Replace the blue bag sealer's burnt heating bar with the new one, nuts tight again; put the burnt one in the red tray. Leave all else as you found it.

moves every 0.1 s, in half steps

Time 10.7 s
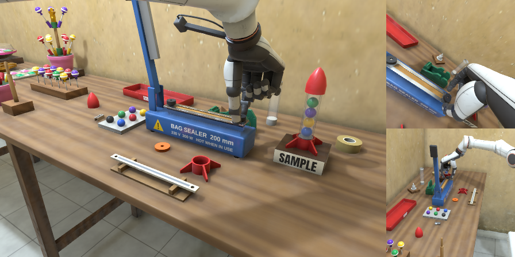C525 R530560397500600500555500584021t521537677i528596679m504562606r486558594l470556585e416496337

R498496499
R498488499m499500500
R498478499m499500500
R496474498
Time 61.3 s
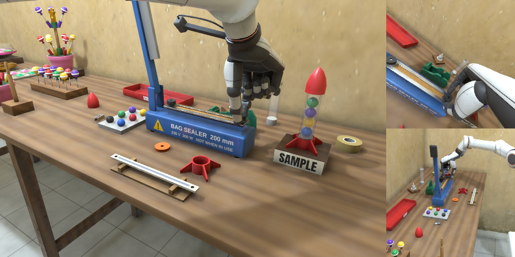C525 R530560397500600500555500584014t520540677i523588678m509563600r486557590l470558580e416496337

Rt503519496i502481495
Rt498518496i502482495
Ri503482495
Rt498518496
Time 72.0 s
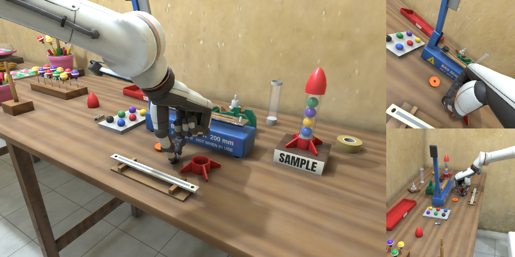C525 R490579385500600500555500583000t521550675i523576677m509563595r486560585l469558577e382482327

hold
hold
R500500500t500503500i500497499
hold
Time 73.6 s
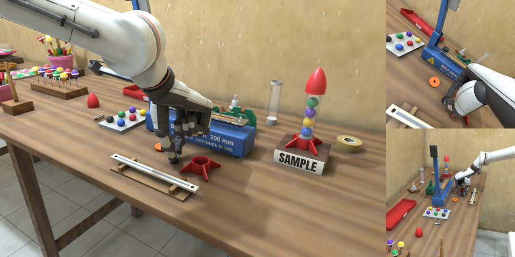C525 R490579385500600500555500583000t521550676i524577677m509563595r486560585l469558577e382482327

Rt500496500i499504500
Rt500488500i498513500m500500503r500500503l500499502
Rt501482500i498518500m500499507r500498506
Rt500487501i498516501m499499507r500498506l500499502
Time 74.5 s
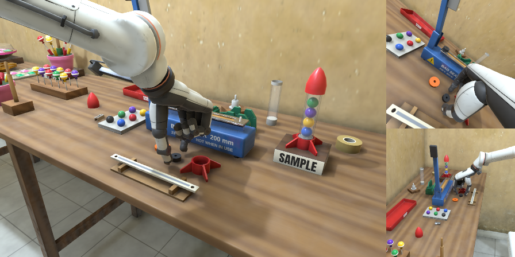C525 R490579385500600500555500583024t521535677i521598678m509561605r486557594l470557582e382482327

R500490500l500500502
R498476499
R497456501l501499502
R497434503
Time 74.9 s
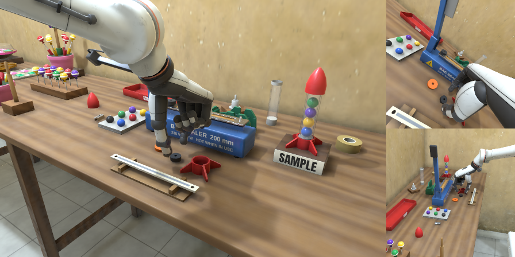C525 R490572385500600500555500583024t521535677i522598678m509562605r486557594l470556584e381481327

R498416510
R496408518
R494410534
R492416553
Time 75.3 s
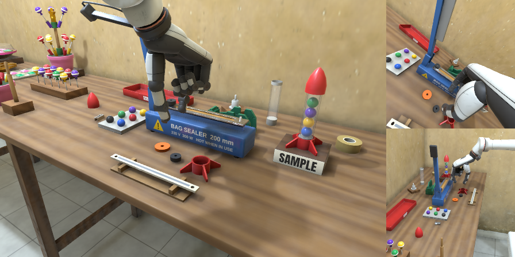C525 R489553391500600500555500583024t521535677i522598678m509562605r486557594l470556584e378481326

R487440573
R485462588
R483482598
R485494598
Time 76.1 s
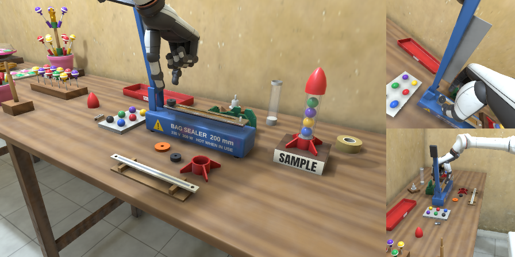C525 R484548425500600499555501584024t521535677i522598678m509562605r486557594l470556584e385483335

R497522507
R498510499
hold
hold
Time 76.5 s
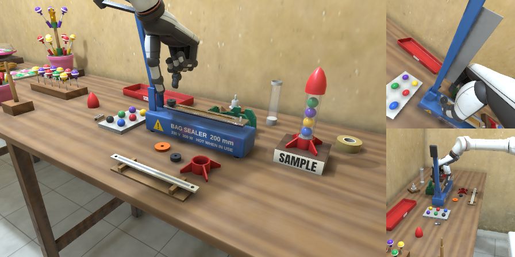C525 R484550426500600500555500583024t521535677i522598678m509562605r486557594l470556584e385483335

hold
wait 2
R501514498
R501528498
R501536498
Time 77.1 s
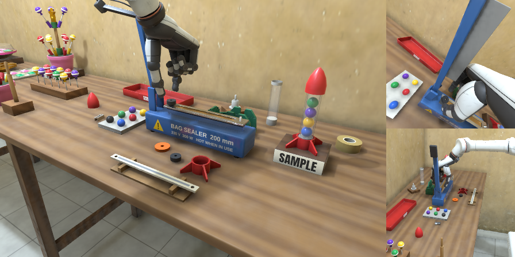C525 R484554425500600500555500583024t521535677i522598678m509562605r486557594l470556584e386483335

R501530498
R501518498
hold
R498498499
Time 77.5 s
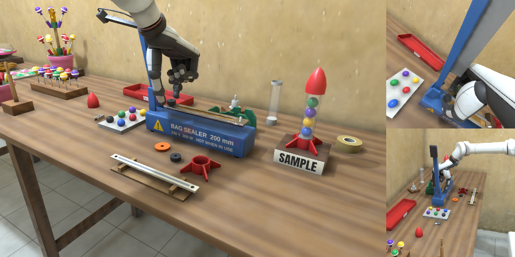C525 R484558425500600500555500583024t521535677i522598678m509562605r486557594l470556584e386483336

hold
hold
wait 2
R506502501
R512508503
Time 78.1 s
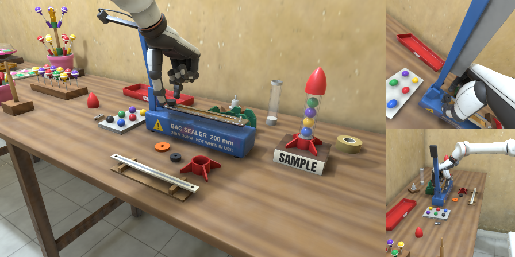C525 R485559426500600500555500583024t521535677i522598678m509562605r486557594l470556584e387483336

R510514502
R504514500
hold
R498500499
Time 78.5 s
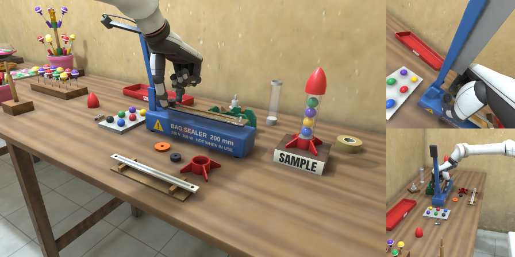C525 R486561426500600500555500583024t521535677i522598678m509562605r486557594l470556584e388484337

hold
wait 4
Rt500505500i500494500
hold
Rt500505500i500494500
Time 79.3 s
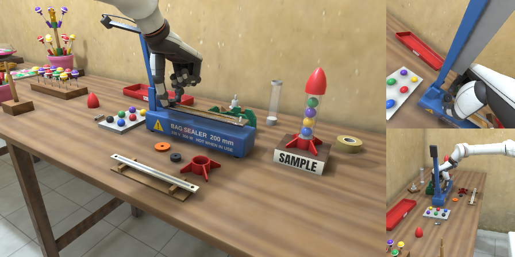C525 R486561426500600500555500583017t521539677i522594678m509562605r486557594l470556584e388484337

Rt500504500i500494500
Rt500504500i500494500
Rt500499500i500493500
Ri500493500
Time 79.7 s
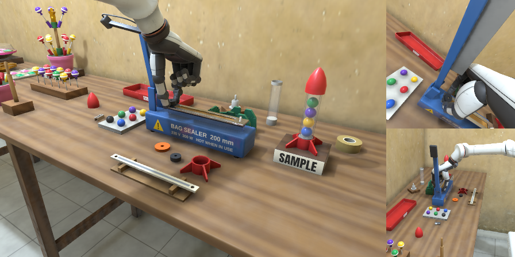C525 R486561426500600500555500583013t521540677i522587679m509562605r486557594l470556584e388484337

Ri501493500
Rt500505499i500495498
Rt501511498i502491497m500500497r500500497l500500498
Rt501516496i502486494m500500495r500500496l501500496
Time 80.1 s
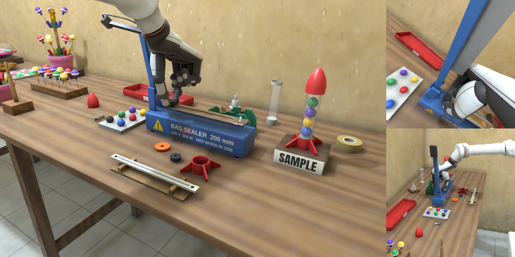C525 R486561426500600500555500583011t521541677i522584678m509562604r486557593l470556583e388484337

Rt501516496i502485495r500500496l501501496
Rt501516496i502484495m500500495r500500496l501501496
Rm500500496r500500496l501501496
Ri503485495m500500496r500501496
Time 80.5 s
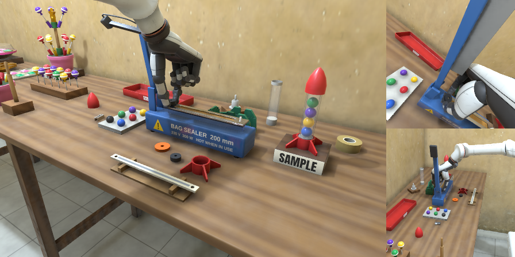C525 R486561426500600500555500583010t521541676i522584678m509563598r486557587l470557578e388484337

Rm500500496r500501496l500501497
Rt502516496m500500496r500501496l500501497
Rm500500496r500501496l500501497
Rm500500496r500501496l500501497
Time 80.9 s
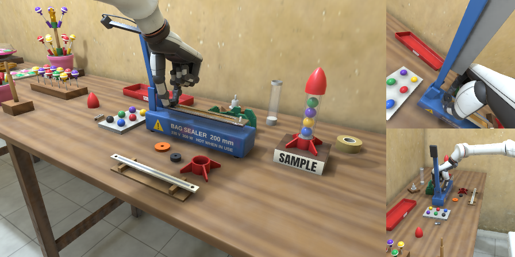C525 R486561426500600500555500583010t521541676i523584678m509563593r486558582l470558574e388484337

Rm500500496
Rm500501497r499502498l500501498
hold
hold
Rm500500499r500502499
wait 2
Rt501508498i501492497m500500502r500499502l500500501
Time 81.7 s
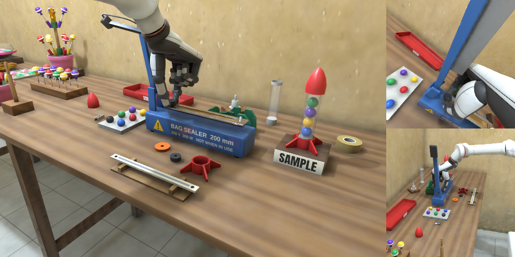C525 R486561426500600500555500583011t521541676i523584678m509564589r486561579l469559572e388484337

Rt500496500i500504500m500500504r500498503l500499503
Rt500495500i500505500m500500505r500498504
Rm500500504r500499503l501499503
Rt501498500i499502500m500500503r500500503
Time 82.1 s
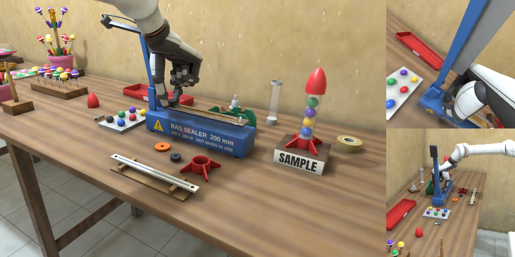C525 R486561426500600500555500583018t521537676i523589678m509563594r486559584l469558575e388484337

Rt502500500m500500502l501500502
Rt502501500i499498500m500500502r500500502
Rt501507499i500493499m500500502r500499502l501500502
Rt501515497i502485497
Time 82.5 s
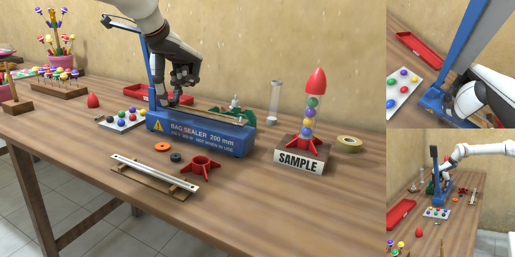C525 R486561426500600500555500583013t523540676i522586678m509563597r486559586l470558577e388484337

Rt501519496i503481495m500500502
Rt497517496i503482495r500500501
Rt496517496l500500501
Rt496518496i504482494
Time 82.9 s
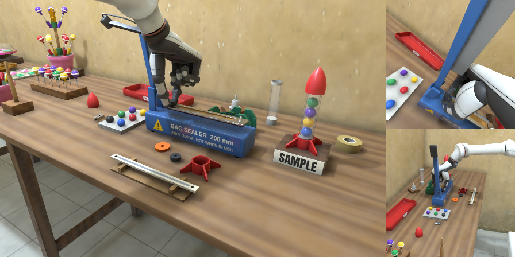C525 R486561426500600500555500583011t521542676i523584678m509563598r486559587l470558579e388484337

Rt496519496i505482494
Rt496520496i505481494r500500501
Rt498521496i504481494m500500501
Rt500522496i503481494
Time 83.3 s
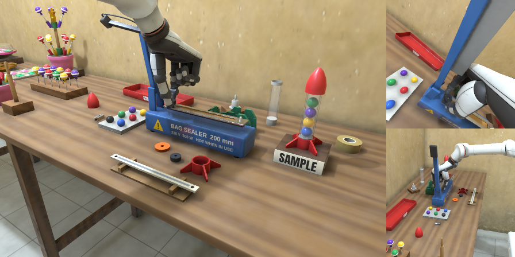C525 R486561426500600500555500583006t511545677i532581678m509563599r486559588l469558579e388484337

Rt502522496i501481494
Rt503521497i498481494
Rt494503500i503497500
Rt493501499i504499499
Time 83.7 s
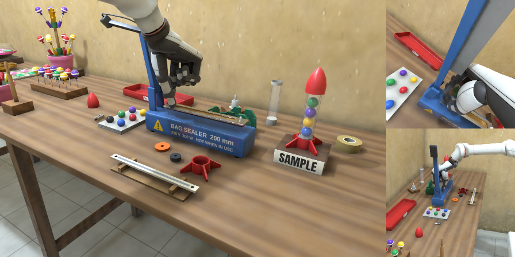C525 R486561426500600500555499583001t506548677i539578679m509563599r486559588l469558579e388484337

Rt494499499i504501499
Rt501495500i499505500
Rt509490500i491509500
Rt517489500i484510500
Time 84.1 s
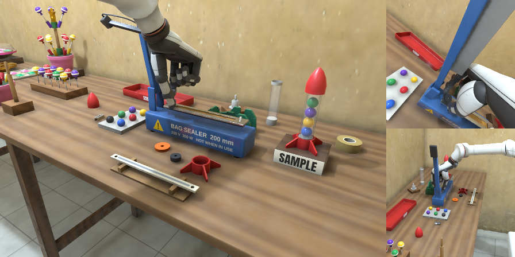C525 R486561426500600500555500583010t508543677i535584678m509563599r486559588l469558579e388484337

Rt518492500i484507500
Rt512501499i490499499
Rt505511498i497489498
Rt502518496i502482496
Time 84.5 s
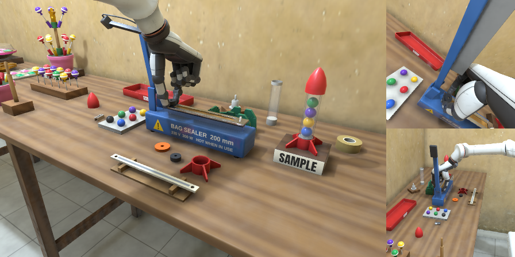C525 R486561426500600500555500583012t523541676i522585678m509563599r486559588l469558579e388484337

Rt497517496i503481495
Rt497517496
Rt496517496i503482494
Rt497518496i504482494
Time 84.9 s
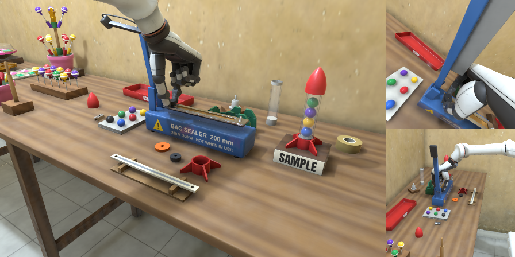C525 R486561426500600500555500583010t518542676i524583678m509563599r486559588l469558579e388484337

Rt497520496i505482494
Rt498521496i505481494
Rt499522496i504481494
Rt501522496i502481494
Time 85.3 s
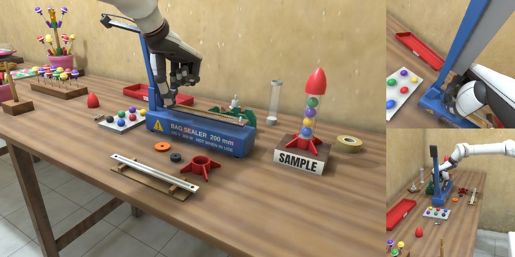C525 R486561426500600500555500583005t510545677i533580678m509563599r486559588l469558579e388484337

Ri500481494
Rt495504500i504496500
Rt493502500i504498500
Rt493500499i504501499
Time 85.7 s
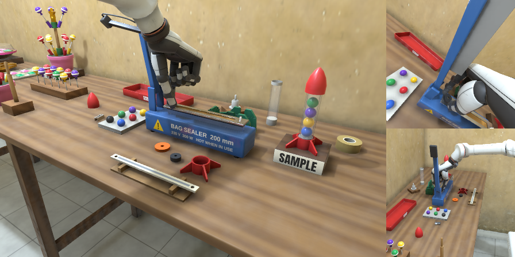C525 R486561426500600500555500583001t503548677i540577679m509563599r486559588l469558579e388484337

Rt498497499i501503499
Rt506492500i495508500
Rt515489500i487510500
Rt519491500i483508500
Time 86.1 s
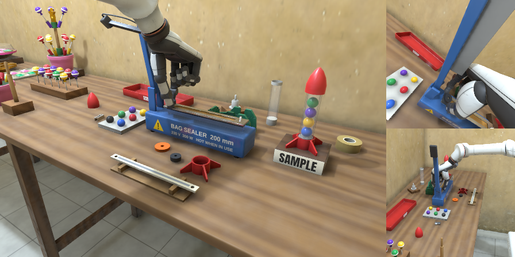C525 R486561426500600500555500583013t512540676i532586678m509563599r486559588l469558579e388484337

Rt514497500i487503500
Rt507507499i494493499
Rt503516497i501484497
Rt502519496i503481495
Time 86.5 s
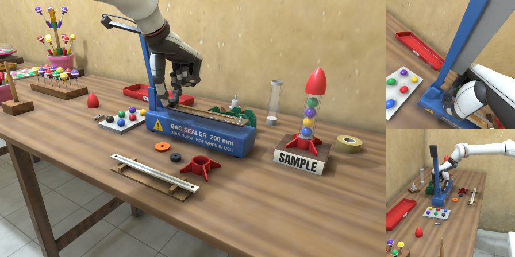C525 R486561426500600500555500583011t522541676i523585678m509563599r486559588l469558579e388484337

Rt497517496i503482495
Ri503482494
Rt496518496i504482494
Rt497519496i505482494
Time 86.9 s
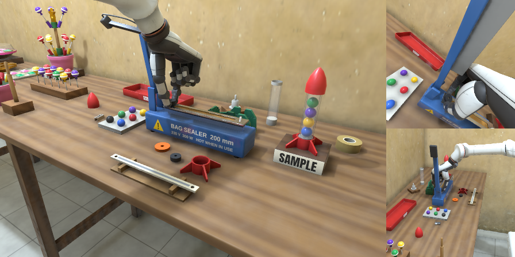C525 R486561426500600500555500583010t517542676i525583678m509563599r486559588l469558579e388484337

Rt498520496i506481494
Rt499521496
Rt500522496i502480494
Rt502521497i499481494
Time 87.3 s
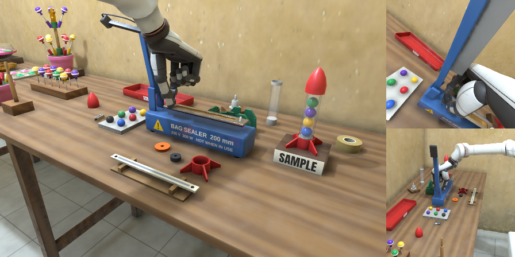C525 R486561426500600500555500583004t509546677i535580679m509563599r486559588l469558579e388484337

Rt503521497i498481494
Rt495503499i504497499
Rt493500499i505500499
Rt495498499i504502499
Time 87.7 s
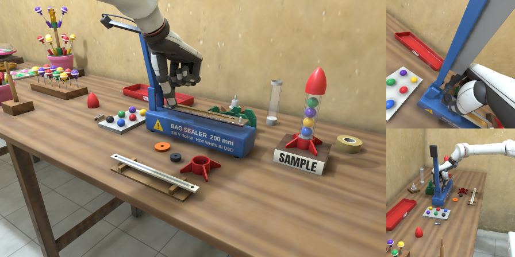C525 R486561426500600500555500583001t503548676i541578678m509563599r486559588l469558579e388484337

Rt502494500i498506500
Rt511490500i490509500
Rt518490500i483509500
Rt516494500i484505500
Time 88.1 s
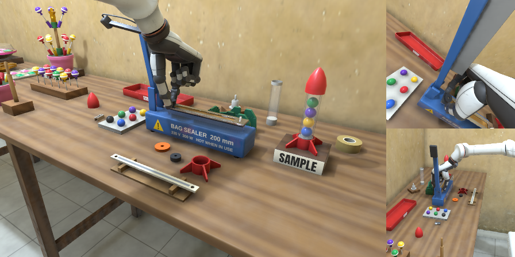C525 R486561426500600500555500583015t516539676i528588678m509563599r486559588l469558579e388484337

Rt510502499i491497499
Rt504512498i498487498
Rt502519497i502481496
Rt497517496i503482495
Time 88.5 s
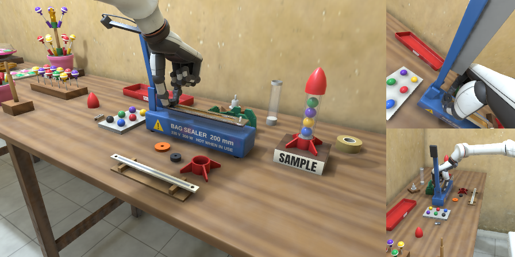C525 R486561426500600500555500583011t522542677i522584679m509563599r486559588l469558579e388484337

Rt497517496
Rt496518496i504482494
Ri505482494
Rt498520496i506482494
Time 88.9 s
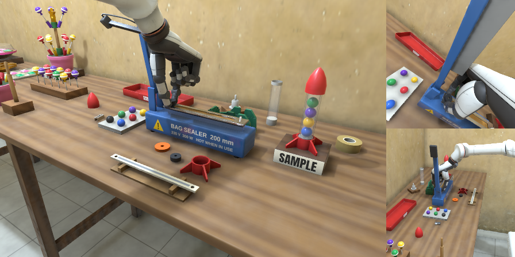C525 R486561426500600500555500583009t516543677i526583679m509563599r486559588l469558579e388484337

Rt498521496i505481494
Rt499521496i503480494
Rt501521496i501480494
Rt503521496i499481494
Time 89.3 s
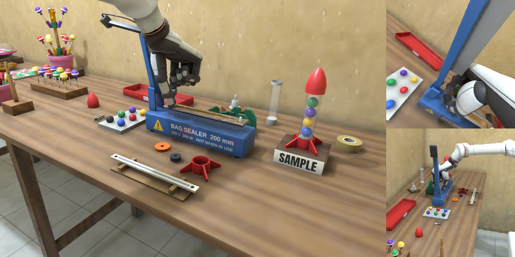C525 R486561426500600500555500583003t509547677i536579679m509563599r486559588l469558579e388484337

Rt495504499i504497499
Rt494501499i505499499
Rt494499499i505501499
Rt499496500i500504500
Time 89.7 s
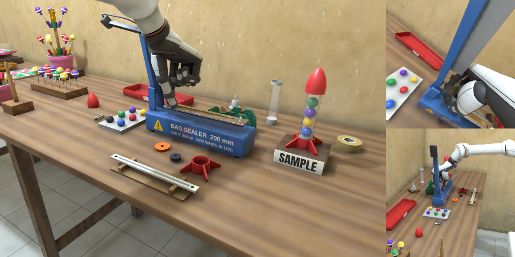C525 R486561426500600500555500583001t502548676i542578678m509563599r486559588l469558579e388484337

Rt507491500i492509500
Rt516490500i485510500
Rt519492500i483507500
Rt513499500i489500500
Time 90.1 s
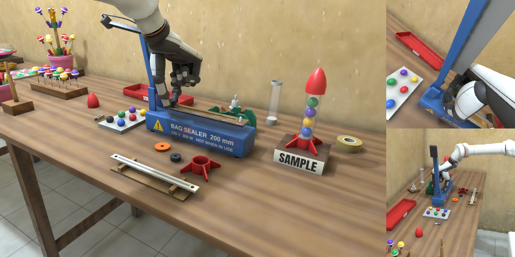C525 R486561426500600500555500583017t520538676i525588678m509563599r486559588l469558579e388484337

Rt506508499i496491498
Rt502517497i501483496
Rt501518496i502482495
Rt497517496i503482495
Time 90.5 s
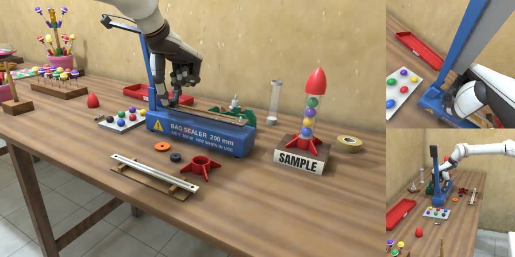C525 R486561426500600500555500583011t523542676i522584678m509563599r486559588l469558579e388484337

Rt496517496
Rt496518496i505482494
Rt497519496i505482494
Rt498520496i506481494
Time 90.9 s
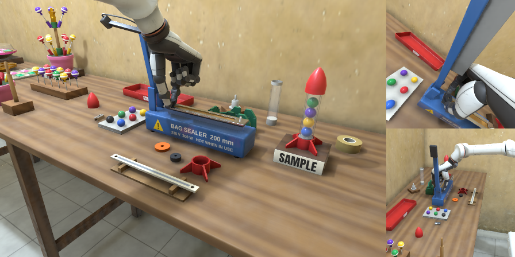C525 R486561426500600500555500583009t515543676i528583678m509563599r486559588l469558579e388484337

Rt499521496i504481494
Rt500522496i502480494
Ri499481494
Rt504521497i498481494
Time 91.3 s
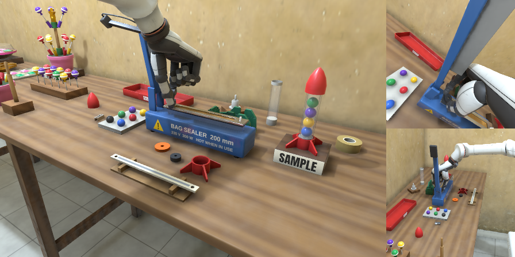C525 R486561426500600500555499583003t509547677i536579679m509563599r486559588l469558579e388484337

Rt494503500i504498500
Rt492500499i505500499
Rt495497499i502503499
Rt503492500i496507500
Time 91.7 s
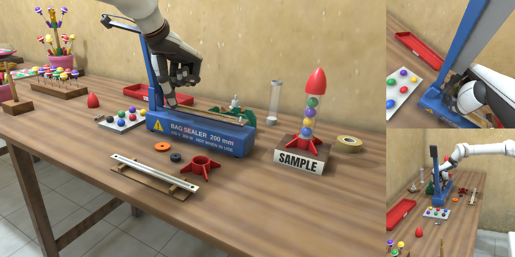C525 R486561426500600500555500583002t502547676i541579678m509563599r486559588l469558579e388484337

Rt513490500i488510500
Rt519491500i483509500
Rt516496500i486504500
Rt509504499i493495499
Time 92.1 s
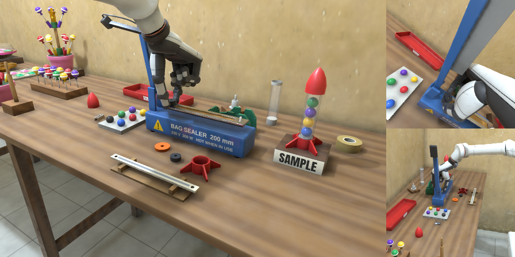C525 R486561426500600500555500583016t521538676i523588678m509563599r486559588l469558579e388484337

Rt504514497i500485497
Rt501519496i502481495
Rt497517496i503482495
Rt496517496
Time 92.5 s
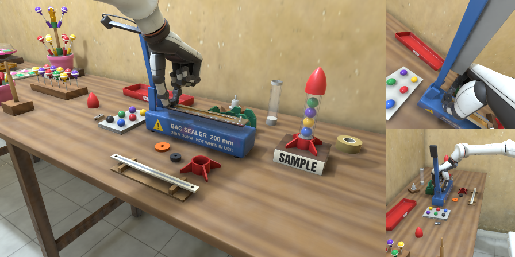C525 R486561426500600500555500583010t521542676i522584678m509563599r486559588l469558579e388484337

Rt496518496i504482494
Rt497519496i505482494
Rt498520496i506482494
Rt498521496i505481494
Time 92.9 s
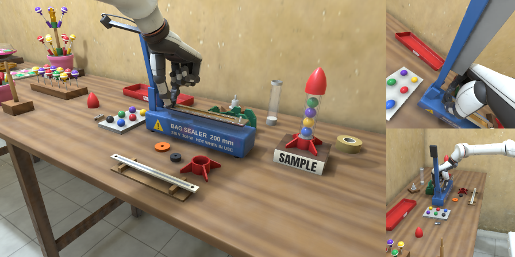C525 R486561426500600500555500583008t514544677i529582678m509563599r486559588l469558579e388484337

Rt500522496i504480494
Rt501522496i501480494
hold
Rt495503500i503497500
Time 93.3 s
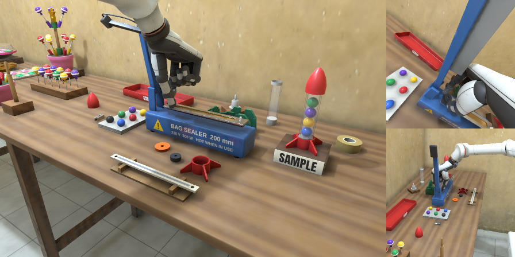C525 R486561426500600500556499583001t508548677i538578679m509563599r486559588l469558579e388484337

Rt493500499i504500499
Rt494499499i504501499
Rt500495500i499505500
Rt509490500i491509500
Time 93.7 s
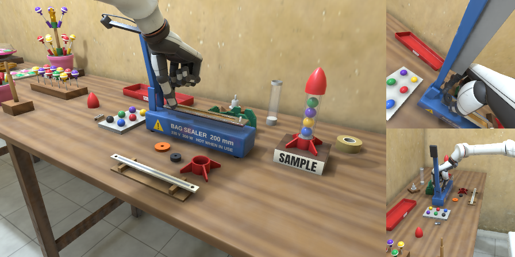C525 R486561426500600500555500583004t503546676i540580678m509563599r486559588l469558579e388484337

Rt517490500i484510500
Rt518492500i484507500
Rt512501500i490499500
Rt505511498i497489498
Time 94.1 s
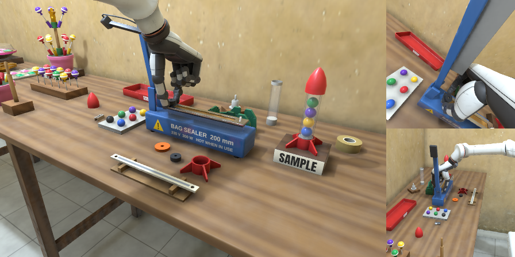C525 R486561426500600500555500583015t522539676i522587678m509563599r486559588l469558579e388484337

Rt502518497i502482496
Rt497518496i503481495
hold
Rt497517496i504482494
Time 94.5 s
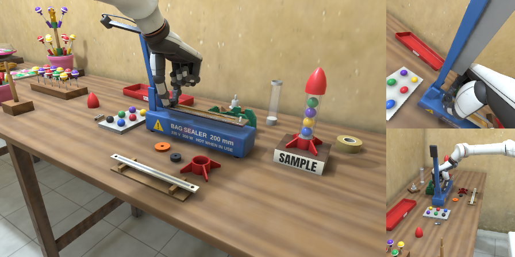C525 R486561426500600500555500583010t519542676i523584679m509563599r486559588l469558579e388484337

Rt498518496i505482494
Rt498520496i505482494
Rt498521496i504481494
Rt499521496i503481494
